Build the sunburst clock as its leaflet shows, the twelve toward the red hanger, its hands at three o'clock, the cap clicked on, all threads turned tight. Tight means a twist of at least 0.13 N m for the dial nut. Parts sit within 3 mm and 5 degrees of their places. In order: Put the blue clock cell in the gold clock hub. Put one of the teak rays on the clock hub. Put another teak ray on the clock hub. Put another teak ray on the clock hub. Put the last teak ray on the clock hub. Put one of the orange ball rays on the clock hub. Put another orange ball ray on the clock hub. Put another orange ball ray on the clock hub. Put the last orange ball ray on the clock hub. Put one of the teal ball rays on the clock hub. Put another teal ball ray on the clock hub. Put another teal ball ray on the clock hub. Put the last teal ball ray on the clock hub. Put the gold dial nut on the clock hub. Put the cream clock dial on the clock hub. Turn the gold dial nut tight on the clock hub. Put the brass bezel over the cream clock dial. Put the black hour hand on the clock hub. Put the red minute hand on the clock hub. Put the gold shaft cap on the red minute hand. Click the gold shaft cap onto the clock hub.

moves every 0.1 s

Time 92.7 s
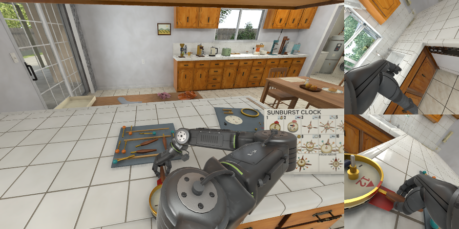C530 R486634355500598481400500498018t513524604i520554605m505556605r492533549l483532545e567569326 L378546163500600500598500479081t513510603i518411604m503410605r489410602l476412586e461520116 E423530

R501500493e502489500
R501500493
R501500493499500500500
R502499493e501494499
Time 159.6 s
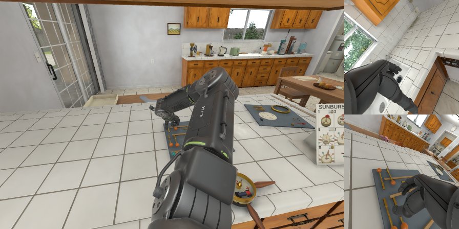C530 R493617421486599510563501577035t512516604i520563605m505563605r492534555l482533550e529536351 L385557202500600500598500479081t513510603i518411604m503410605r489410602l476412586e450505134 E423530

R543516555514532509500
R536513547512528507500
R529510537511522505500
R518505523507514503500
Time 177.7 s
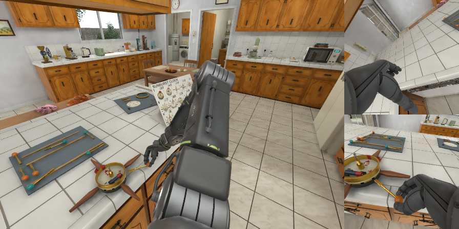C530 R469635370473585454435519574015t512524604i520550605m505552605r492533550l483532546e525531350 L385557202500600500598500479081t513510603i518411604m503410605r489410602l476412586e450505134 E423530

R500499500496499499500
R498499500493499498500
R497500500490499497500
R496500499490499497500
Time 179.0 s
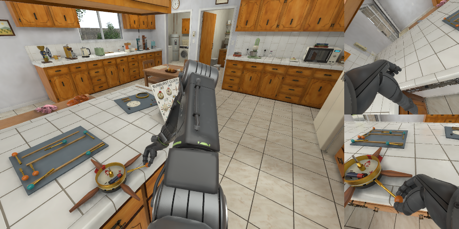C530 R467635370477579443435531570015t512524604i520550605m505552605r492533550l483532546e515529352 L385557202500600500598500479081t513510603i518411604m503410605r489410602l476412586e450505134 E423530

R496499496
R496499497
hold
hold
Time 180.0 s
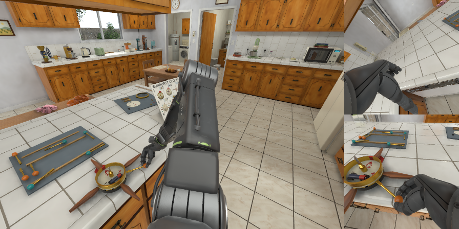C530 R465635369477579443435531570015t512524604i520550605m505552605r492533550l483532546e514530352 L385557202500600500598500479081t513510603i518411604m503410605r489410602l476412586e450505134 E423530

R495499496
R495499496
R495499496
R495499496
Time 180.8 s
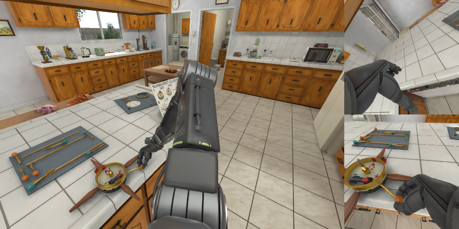C530 R461635367477579443435531570015t512524604i520550605m505552605r492533550l483532546e514530352 L385557202500600500598500479081t513510603i518411604m503410605r489410602l476412586e450505134 E423530

hold
R498499498
hold
hold
R500499498t501509498i499496499m500495498l499500500
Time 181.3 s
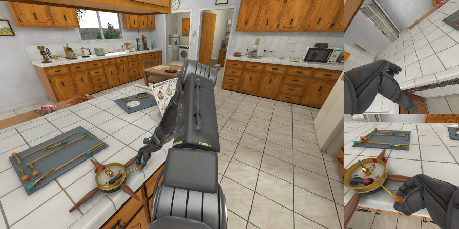C530 R460635366477579443435531570015t512524604i520550605m505552605r492533550l483532546e513530352 L385557202500600500598500479081t513510603i518411604m503410605r489410602l476412586e450505134 E423530

Rt500503499i500499499m500498499l499500500
Rt500499500i500501500m500501500l501500500
Rt500499500i500502500l501500500
Rt500499500i500502500m500502500
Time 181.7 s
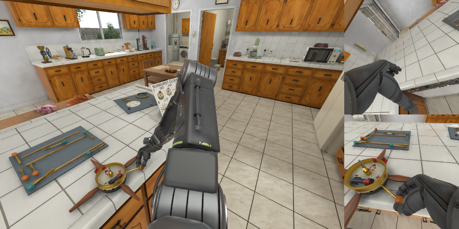C530 R460635366477579443435531570018t512522604i520551605m505554606r492534549l483532545e513530352 L385557202500600500598500479081t513510603i518411604m503410605r489410602l476412586e450505134 E423530

Rt500498500i500503500m500502500
Rt500494500i500507500m500508500r500500501l500500501
Ri500509500r500500502
Rt501497500l500501503
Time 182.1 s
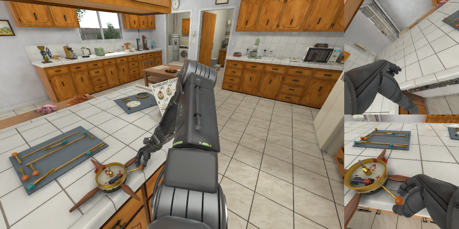C530 R460635366477579443435531570030t512517604i520559605m505561606r492534551l482532546e514530352 L385557202500600500598500479081t513510603i518411604m503410605r489410602l476412586e450505134 E423530

Rr500501503
Rr500500503
Rr500500503l500500502
R501498500
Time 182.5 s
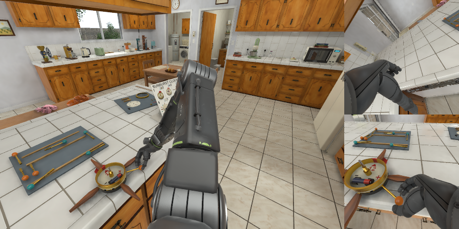C530 R460635366477579443435531570032t513517604i520561605m505562606r492534554l482533549e514530352 L385557202500600500598500479081t513510603i518411604m503410605r489410602l476412586e450505134 E423530

R504490505r500500502
R506481512
R508475516
R508475516
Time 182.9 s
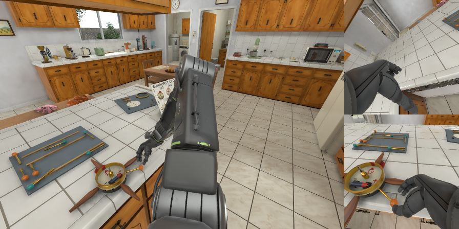C530 R462630370476579443435531570032t513517604i520561605m505562606r492534555l482532550e512526350 L385557202500600500598500479081t513510603i518411604m503410605r489410602l476412586e450505134 E423530

R507481511
hold
hold
hold
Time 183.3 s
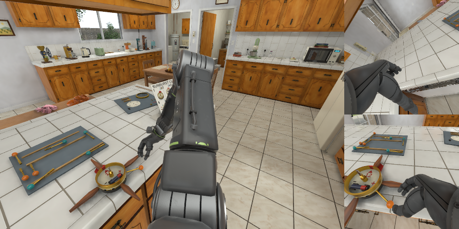C530 R463626373477579443435531570032t513517604i520561605m505562606r492534555l482532550e510523349 L385557202500600500598500479081t513510603i518411604m503410605r489410602l476412586e450505134 E423530

hold
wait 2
R501487502
R502474505
R503457511
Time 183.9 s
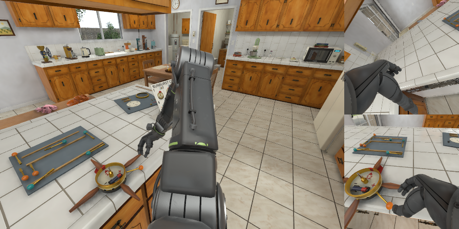C530 R463622374477579443435531570032t513517604i520561605m505562606r492534555l482532550e510521348 L385557202500600500598500479081t513510603i518411604m503410605r489410602l476412586e450505134 E423530

R505447518
R508450532
R511462545
R513486553
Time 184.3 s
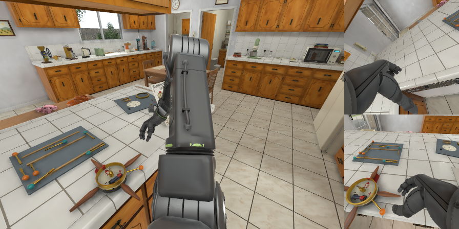C530 R465607385477579443435531570032t513517604i520561605m505562606r492534555l482532550e505514344 L385557202500600500598500479081t513510603i518411604m503410605r489410602l476412586e450505135 E423530

R513509553
R511523542
R509527529
R506519515
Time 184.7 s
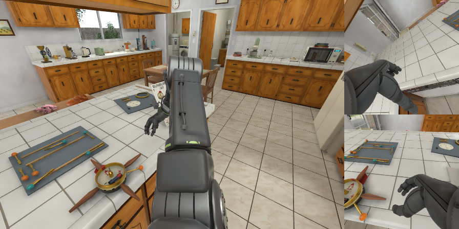C530 R468613398477579443435531569032t513517604i520561605m505562606r492534555l482532550e504525350 L385557202500600500598500479081t513510603i518411604m503410605r489410602l476412586e450505133 E423530

hold
R501503500
hold
hold
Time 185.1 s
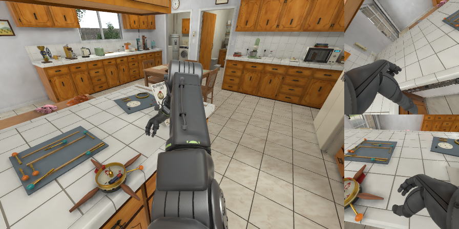C530 R468615400477579443435531569032t513517604i520561605m505562606r492534555l482532550e505528352 L385557202500600500598500479081t513510603i518411604m503410605r489410602l476412586e450505134 E423530

hold
hold
hold
hold
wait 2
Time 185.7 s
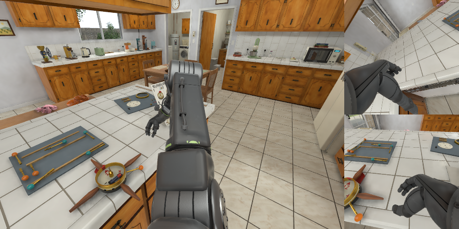C530 R468615400477579443435531570032t513517604i520561605m505562606r492534555l482532550e505529352 L385557202500600500598500479081t513510603i518411604m503410605r489410602l476412586e450505134 E423530

B500498499
B501493497
B502486494
B503478491
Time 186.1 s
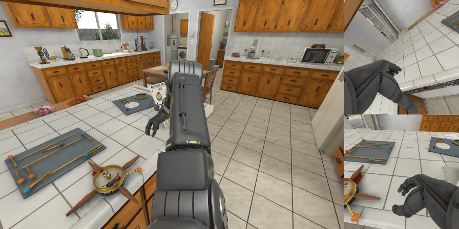C530 R468614400477579444435530570032t513517604i520561605m505562606r492534555l482532550e505529352 L385557202500600500598500479081t513510603i518411604m503410605r489410602l476412586e451505134 E423530

B504471488
B505464485
B505458482
B505453480
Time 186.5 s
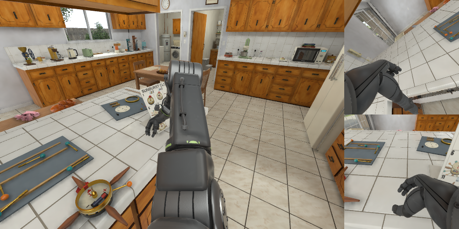C530 R469615400477579443435531570032t513517604i520561605m505562606r492534555l482532550e505529353 L385557202500600500598500479081t513510603i518411604m503410605r489410602l476412586e450505135 E423530

B506448478
B507444476
B507441475
B507439474
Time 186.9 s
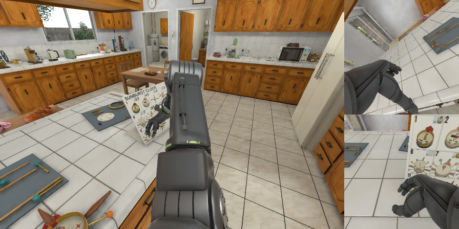C530 R469615400477579443435531570032t513517604i520561605m505562606r492534555l482532550e504529349 L385557202500600500598500479081t513510603i518411604m503410605r489410602l476412586e451505130 E423530

B507438474
R502499499 B507438474
B507438474
B507440475
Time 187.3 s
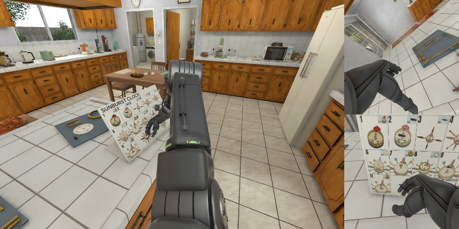C530 R469615399477579443435531570032t513517604i520561605m505562606r492534555l482532550e505529352 L385557202500600500598500479081t513510603i518411604m503410605r489410602l476412586e450505134 E423530

B507443476
B507447477
B506451479
B505457482
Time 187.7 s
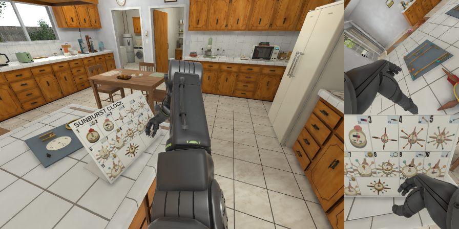C530 R469615399477579443435531570032t513517604i520561605m505562606r492534555l482532550e504528349 L385557202500600500598500479081t513510603i518411604m503410605r489410602l476412586e451505130 E423530

B505463484
B504469487
B503475490
B502483493
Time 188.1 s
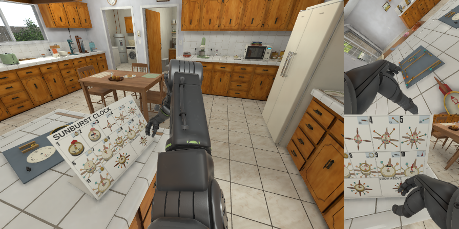C530 R468615399477579443435531570032t513517604i520561605m505562606r492534555l482532550e505528350 L385557201500600500598500479081t513510603i518411604m503410605r489410602l476412586e450505131 E423530

B502491496
B501494497
B502488495
B503475490
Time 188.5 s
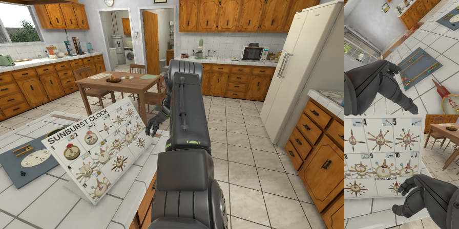C529 R469614400477579444435530570032t513517604i520561605m505562606r492534555l482532550e505528353 L385558202500600501598500479081t513510603i518411604m503410605r489410602l476412586e451506135 E423530

B505463485
B506455482
B506452481
B505455482
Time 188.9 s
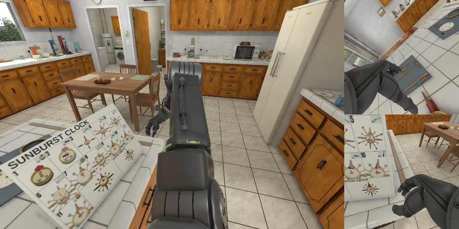C530 R469616399477579443435531569032t513517604i520561605m505562606r492534555l482532550e504529348 L385557202500600499598499479081t513510603i518411604m503410605r489410602l476412586e451505130 E423530

B504463484
B503475489
B502489495
hold
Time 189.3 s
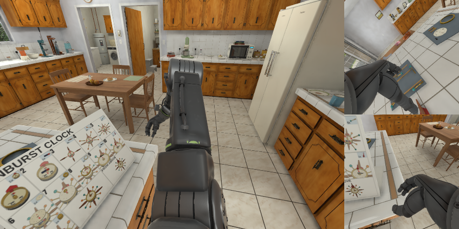C530 R468615398476579443435531570032t513517604i520561605m505562606r492534555l482532550e505527350 L385557201500600500598500479081t513510603i518411604m503410605r489410602l476412586e450506131 E423530

hold
hold
hold
hold
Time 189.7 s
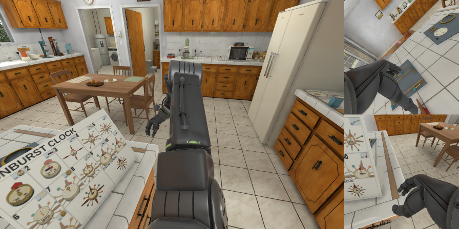C530 R469615400477579443435531570032t513517604i520561605m505562606r492534555l482532550e505529352 L385557202500600500598500479081t513510603i518411604m503410605r489410602l476412586e450505134 E423530

hold
hold
hold
hold
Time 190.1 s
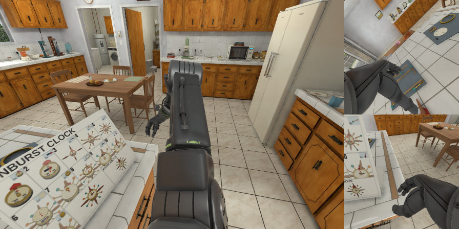C530 R469615400477579443435531570032t513517604i520561605m505562606r492534555l482532550e505528352 L385557202500600500598500479081t513510603i518411604m503410605r489410602l476412586e450505134 E423530

hold
hold
hold
hold
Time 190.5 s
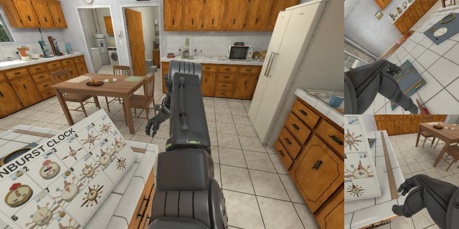C530 R469615399477579443435531570032t513517604i520561605m505562606r492534555l482532550e505529352 L385557202500600500598500479081t513510603i518411604m503410605r489410602l476412586e450505134 E423530

E504500
E518500
E542500
E570499
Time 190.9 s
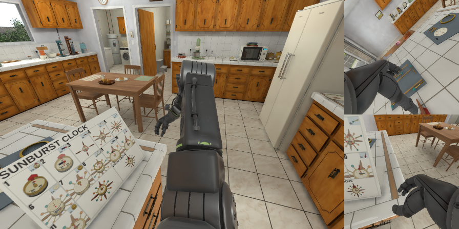C530 R480615401473579445440531574032t513517604i520561605m505562606r492534555l482532550e513529351 L384557210500600500596500473081t513510603i518411604m503410605r489410602l476412586e444505137 E427530

E598499
E623498
E644498
E659498
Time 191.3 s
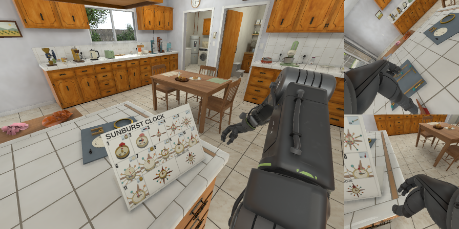C529 R576615384447579468489531595032t513517604i520561605m505562606r492534555l482532550e577529324 L391557275500600500566500425081t513510603i518411604m503410605r489410602l476412586e403505181 E459529

E668498
E671498
E667498
E658498
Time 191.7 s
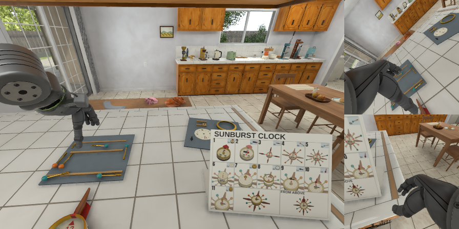C529 R659615291440579512556531577032t513517604i520561605m505562606r492534555l482532550e620529246 L449558335500600500499500400081t513510603i518411604m503410605r489410602l476412586e395506258 E502529

E642499
E622499
E597499
E568499
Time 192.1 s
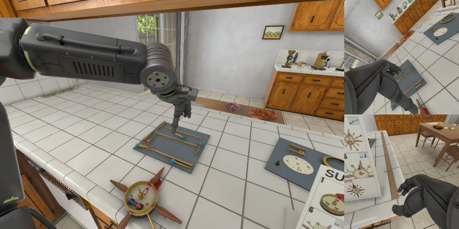C529 R669615203454579540587531539032t513517604i520561605m505562606r492534555l482532550e612529183 L508558345500600500449500414081t513510603i518411604m503410605r489410602l476412586e423506305 E531529

E539499
hold
hold
hold
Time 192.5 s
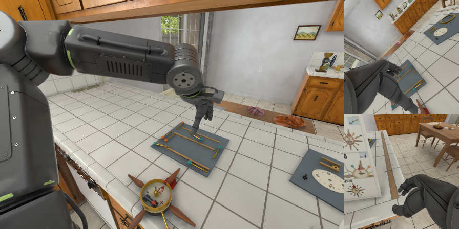C528 R666616187458579544590531531032t513517604i520561605m505562606r492534555l482532550e607529173 L519558343500600500441500419081t513510603i518411604m503410605r489410602l476412586e430506312 E537529

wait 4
Lr500502500
Li501500500m501500500r500521501l501508504
Li502500500r501546487l503534504
Lm502500500r502551465l506553487
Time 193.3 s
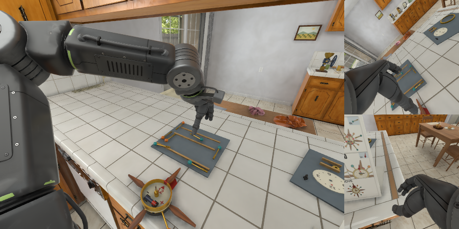C528 R666616187458579544590531531032t513517604i520561605m505562606r492534555l482532550e607529173 L519558343500600500441500419081t513510603i519411604m504410605r490443598l478432592e430506312 E537529

Lr502535454l505545465
Lr501513466l503524462
Lr501502487l500503476
Lr500500498l500500493
